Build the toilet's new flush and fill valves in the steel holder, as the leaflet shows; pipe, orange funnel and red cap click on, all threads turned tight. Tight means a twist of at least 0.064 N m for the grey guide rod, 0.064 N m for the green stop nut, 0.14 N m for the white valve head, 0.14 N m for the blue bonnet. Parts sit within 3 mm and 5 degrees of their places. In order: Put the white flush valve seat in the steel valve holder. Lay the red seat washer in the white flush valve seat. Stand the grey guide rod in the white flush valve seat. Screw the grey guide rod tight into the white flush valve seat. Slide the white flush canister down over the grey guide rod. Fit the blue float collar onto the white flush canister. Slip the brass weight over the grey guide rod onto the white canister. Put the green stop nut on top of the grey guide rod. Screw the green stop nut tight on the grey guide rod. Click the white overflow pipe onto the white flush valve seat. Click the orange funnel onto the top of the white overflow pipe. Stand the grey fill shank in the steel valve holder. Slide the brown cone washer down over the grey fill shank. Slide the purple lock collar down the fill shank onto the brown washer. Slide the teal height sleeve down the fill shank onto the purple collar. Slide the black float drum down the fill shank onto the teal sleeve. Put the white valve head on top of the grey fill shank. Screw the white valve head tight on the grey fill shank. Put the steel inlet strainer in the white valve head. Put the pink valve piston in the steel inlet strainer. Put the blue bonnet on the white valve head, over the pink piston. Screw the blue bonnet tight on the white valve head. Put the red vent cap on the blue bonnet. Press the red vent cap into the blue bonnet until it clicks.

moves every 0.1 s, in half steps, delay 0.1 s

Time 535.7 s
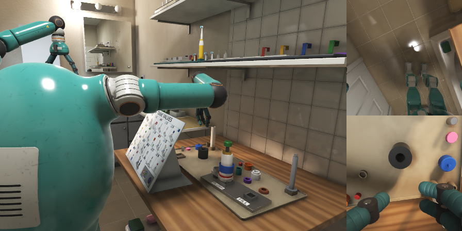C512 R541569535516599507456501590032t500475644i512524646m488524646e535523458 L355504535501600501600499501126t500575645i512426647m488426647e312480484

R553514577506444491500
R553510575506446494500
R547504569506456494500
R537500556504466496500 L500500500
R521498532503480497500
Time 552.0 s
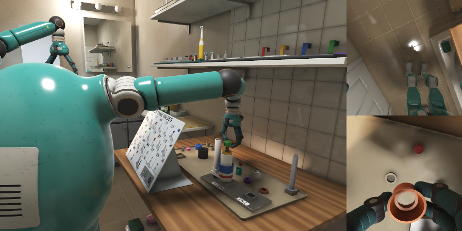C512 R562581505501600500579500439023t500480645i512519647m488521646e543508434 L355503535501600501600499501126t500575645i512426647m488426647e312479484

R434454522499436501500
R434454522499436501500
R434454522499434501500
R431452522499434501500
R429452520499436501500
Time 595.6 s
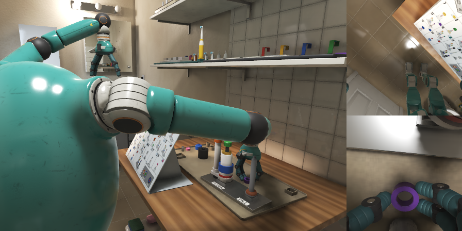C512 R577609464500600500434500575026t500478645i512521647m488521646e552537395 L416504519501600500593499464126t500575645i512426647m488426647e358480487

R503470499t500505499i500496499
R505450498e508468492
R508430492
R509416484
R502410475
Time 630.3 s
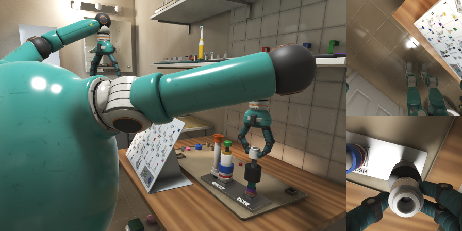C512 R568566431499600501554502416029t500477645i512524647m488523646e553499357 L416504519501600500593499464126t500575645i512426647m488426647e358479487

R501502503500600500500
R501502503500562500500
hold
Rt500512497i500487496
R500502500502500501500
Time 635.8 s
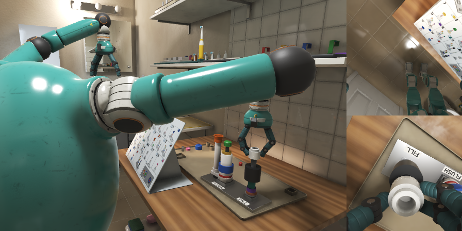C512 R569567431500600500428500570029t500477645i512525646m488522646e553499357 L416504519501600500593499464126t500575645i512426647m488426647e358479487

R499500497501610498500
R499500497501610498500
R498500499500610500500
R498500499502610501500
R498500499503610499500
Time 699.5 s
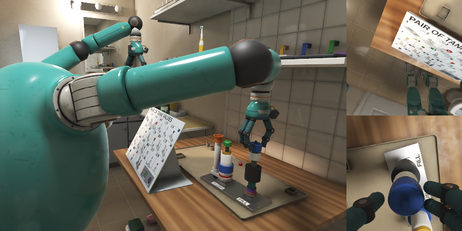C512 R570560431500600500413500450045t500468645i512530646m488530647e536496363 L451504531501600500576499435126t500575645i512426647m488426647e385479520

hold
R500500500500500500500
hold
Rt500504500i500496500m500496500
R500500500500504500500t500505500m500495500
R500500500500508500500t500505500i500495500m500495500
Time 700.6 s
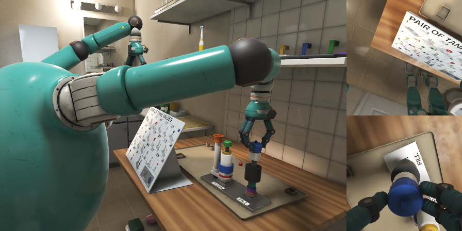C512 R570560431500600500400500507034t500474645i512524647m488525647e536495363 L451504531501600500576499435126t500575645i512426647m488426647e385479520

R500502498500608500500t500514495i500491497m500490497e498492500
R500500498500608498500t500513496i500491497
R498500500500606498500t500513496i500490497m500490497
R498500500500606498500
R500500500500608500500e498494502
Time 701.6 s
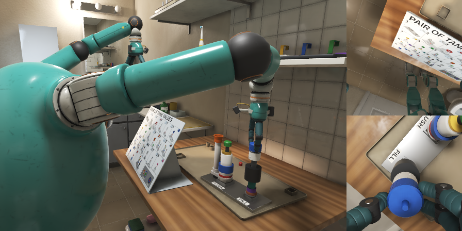C512 R569560430500600500540500591031t500476645i512523646m488524646e535492364 L451504531501600500576499435126t500575645i512426647m488426647e386479520

R500500502500608498500
R498500500500606498500e496490500
R498500500500606500500
R500500502500608500500
R500500502500606498500
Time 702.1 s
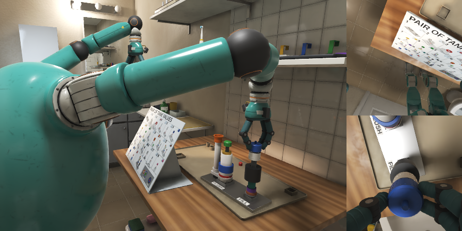C512 R569560431500600500600500503031t500476645i512523646m488524646e535491364 L451504531501600500576499435126t500575645i512426647m488426647e385479520

R500500502500606498500e498490504
R500500502502606500500
R500500502502608500500
R502500500500608498500e498492504
R502500500500606498500
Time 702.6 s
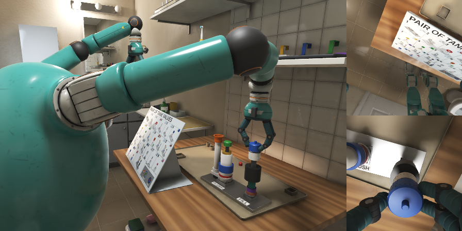C512 R569560431500600500556500417031t500476645i512523646m488524646e534489365 L451504531501600500576499435126t500575645i512426647m488426647e386479520

R500500500500606500500
R500500500500608500500e498490506
R502500500500600500500
R500500502500562500500
R500500500
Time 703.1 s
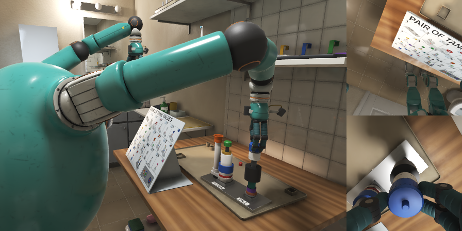C512 R569560431500600500482500402031t500476645i512523646m488524646e534487366 L451504531501600500576499435126t500575645i512426647m488426647e386479520

hold
hold
R500500500500498500500t500509497i500493498m500492498
R500500500500494500500t500503499i500497499m500497499
R500500500500484500500t500499500i500501500m500501500
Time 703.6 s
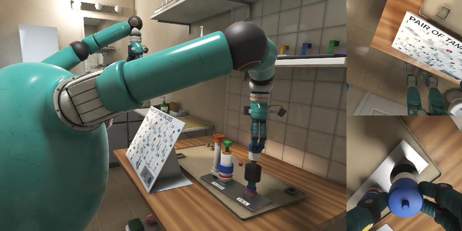C512 R569560431500600500485500401032t500475645i512524646m488524646e534487366 L451504531501600500576499435126t500575645i512426647m488426647e386479520

R500500500500468500500t500498500i500502500m500502500
R498500500500436500500t500497500i500503500m500503500
R498500500500408500500t500496500i500504500m500504500
R500500500500394500500t500495500i500505500m500505500e500502498
R500500498500392502500t500497500
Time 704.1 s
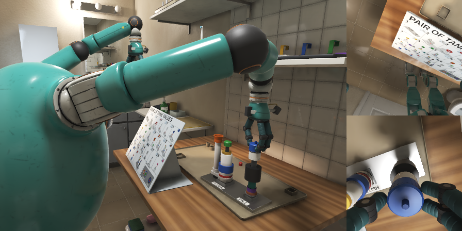C512 R569560431500600500548500412042t500470645i512529647m488528647e534489365 L451504531501600500576499435126t500575645i512426647m488426647e386479520

R498498500500392502500i500502500
R500502498500392500500
R500500498500392500500e500502496
R500500498500392500500
R500500500500390500500
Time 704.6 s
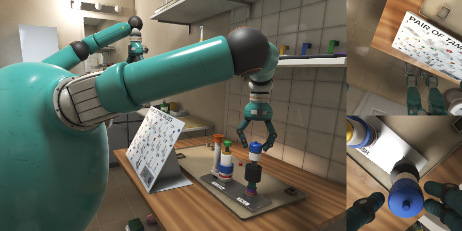C512 R569560431500600500600500505045t500469645i512531647m488531647e535490364 L451504531501600500576499435126t500575645i512426647m488426647e385479520

R500502498498390502500
R500500498498392502500e502504500
R502500498500392500500
R502498500500390500500
R502498500500392502500
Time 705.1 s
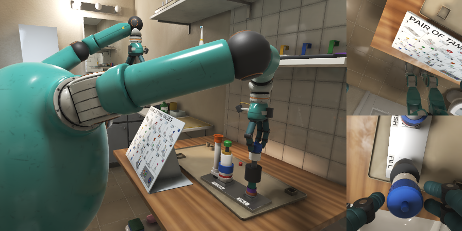C512 R569560430501600500555500583045t500469645i512531647m488531647e535492363 L451504531501600500576499435126t500575645i512426647m488426647e386479520

R502500500500392502500e500502502
R502502500500392500500
R500498500500392500500
R500504500498390502500
R502500500498390500500e502502502
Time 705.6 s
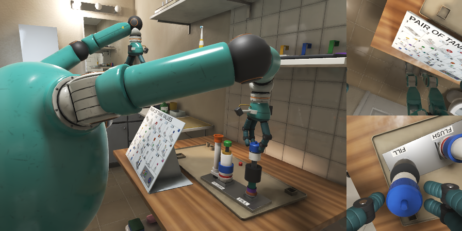C512 R569560430500600500457500590045t500469645i512531647m488531647e536494363 L451504531501600500576499435126t500575645i512426647m488426647e386479520

R502500502500392500500
R500500502500392502500
R500498500500392502500
R500500500500392500500e500500500
R500500502500392500500
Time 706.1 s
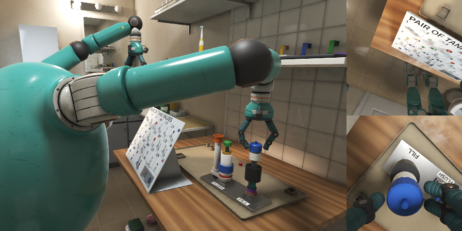C512 R570560431500600500400500500045t500469645i512531647m488531647e536495363 L451504531501600500576499435126t500575645i512426647m488426647e385479520

R500498502500390500500
R500502502498398500500
R500502500498438500500
R500500500500478500500
hold
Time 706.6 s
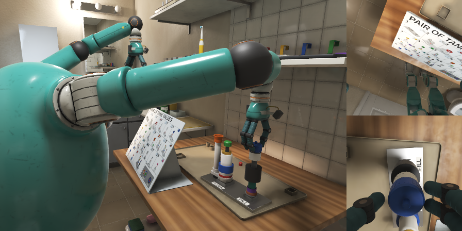C512 R570560431500600500417500444045t500469645i512531647m488531647e536497363 L452504531501600500576499435126t500575645i512426647m488426647e386479520

hold
R500500500500504500500t500503500i500496500m500496500
R500500500500510500500t500504500i500495500m500495500
R500500500500520500500t500504500i500495500m500495500e498492502
R500500500500536500500t500504500i500495500m500495500
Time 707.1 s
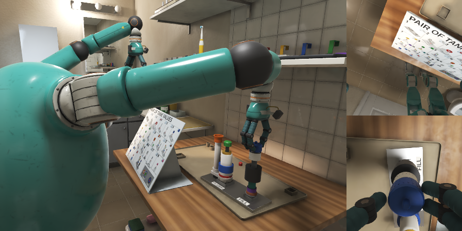C512 R570560431500600500413500451038t500472645i512526647m488527647e536496363 L451504531501600500576499435126t500575645i512426647m488426647e385479520

R500498500500566500500t500504500i500495500m500495500
R500502498500594500500t500504500i500495500m500495500
R500502500500606500500t500501500i500499500m500499500
R500502498500606498500t500506498i500496498m500495498e498490500
R500502498500608498500t500512496i500492497m500492497
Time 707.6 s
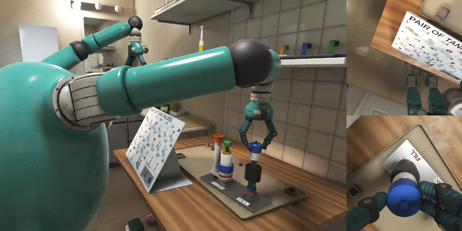C512 R570560431500600500409501541032t500474645i512523646m488524646e536495364 L451504531501600500576499435126t500575645i512426647m488426647e386479520

R500500498502608500500t500513496i500491497m500490497
R500500500502608500500i500491498
R498500500500608498500e498492502
R498500500500608498500
R498500500500608500500
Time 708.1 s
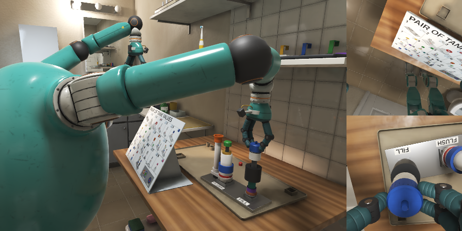C512 R569560430500600500487500599031t500475645i512523646m488523646e536493363 L451504531501600500576499435126t500575645i512426647m488426647e385479520

R498500500500608500500e498492502
R500500500500608498500
R498500502500608498500
R498500502502608500500e498492502
R500500502502608500500
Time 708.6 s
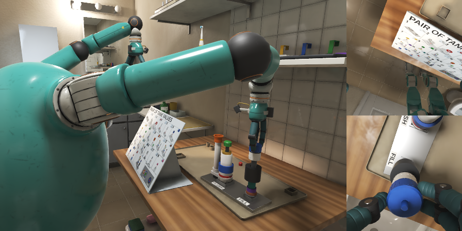C512 R569560431500600500578500562031t500475645i512523646m488523646e535492364 L451504531501600500576499435126t500575645i512426647m488426647e386479520

R500500500500608498500
R500500500500608498500
R500500500500608500500e498490504
R500500502500608500500
R500500504500608498500
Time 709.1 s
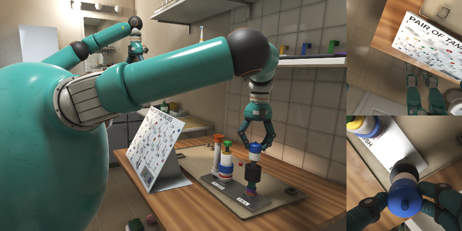C512 R569560431500600500597500476031t500475645i512523646m488523646e535490365 L451504531501600500576499435126t500575645i512426647m488426647e386479520

R500500502500608498500
R500500500500608500500e498492504
R502500500500610500500
R502500500500608498500
R502500500500608498500e496490502
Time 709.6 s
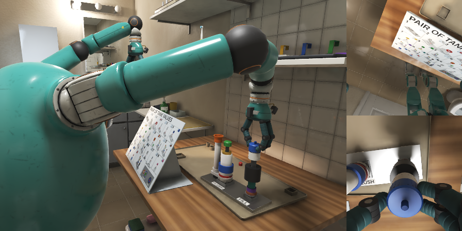C512 R569560431500600500530500405031t500475645i512523646m488523646e534489366 L451504531501600500576499435126t500575645i512426647m488426647e385479520

R500500500500600500500
R500500500500562500500
R500500500500522500500
hold
hold
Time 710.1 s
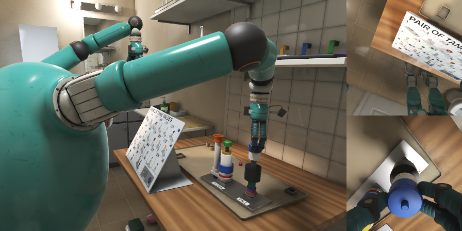C512 R569560431500600500482500402031t500475645i512523646m488523646e534488366 L451504531501600500576499435126t500575645i512426647m488426647e386479520

R500500500500498500500t500506498i500495499m500495499
R500500500500494500500t500500499i500499500m500499500
R500500500500484500500t500498500i500501500m500501500
R500500500500468500500t500498500i500503500m500503500
R498500500500434500500t500497500i500504500m500504500
R498500500500402500500t500496500i500506500m500505500e500500498
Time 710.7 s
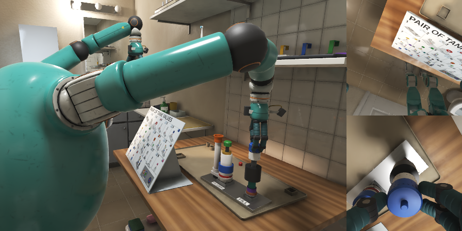C512 R569560431500600500511500401037t500472645i512526647m488526646e534488365 L451504531501600500576499435126t500575645i512426647m488426647e386479520

R500500500500388500500m500504500
R500500500500386502500m500503500
R500500498498386502500
R500500498500386500500t500500501
R498500498500386500500e500502496
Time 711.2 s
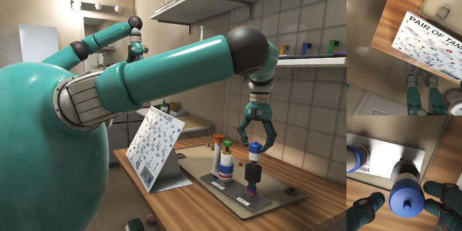C512 R569560431500600500588500452045t500469645i512530647m488530647e535491365 L451504531501600500576499435126t500575645i512426647m488426647e385479520

R500500498500386500500
R500500500500386502500
R500502498498386502500
R502500500500386500500e502504500
R502500500500386502500
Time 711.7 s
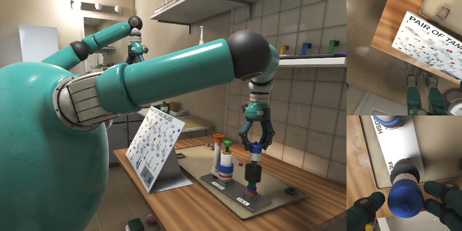C512 R569561431500600500584500555045t500469646i512530647m488530647e535492364 L452504531501600500576499435126t500575645i512426647m488426647e386479520

R500498500500386502500
R500500498500386500500e500502496
R502500498500386500500
R502500500500384502500
R502500502498386502500
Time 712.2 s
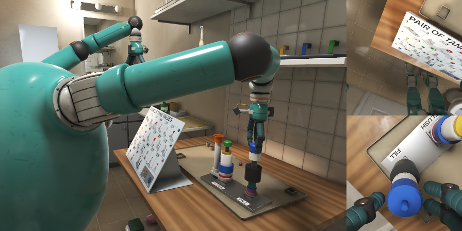C512 R569560430500600500491500600045t500469646i512530647m488530647e536494363 L451504531501600500576499435126t500575645i512426647m488426647e386479520

R502500502498386500500e500502502
R500500502500386500500
R500500500500386502500
R500502500500386502500
R502500502500384500500e500502498
